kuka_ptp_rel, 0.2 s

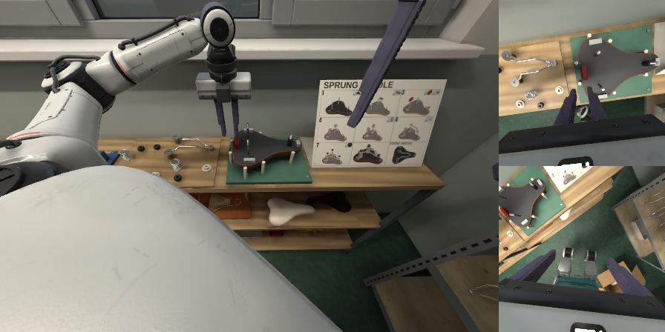R joints 139 7 -99 77 -42 99 -111, 372 10 353, 0 0 -100, 0 -100 0, 128. L joints 90 73 -71 108 92 -106 78, 416 392 162, 6 5 -100, 68 -74 0, 27. Torso joints 276. Base. Camera 130 54 466, 51 46 -73, 67 -75 0

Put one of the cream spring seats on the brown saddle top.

L: PTP_REL {A1 -1.86, A2 9.69, A3 0.98, A4 3.96, A5 2.51, A6 0.93, A7 -5.20}
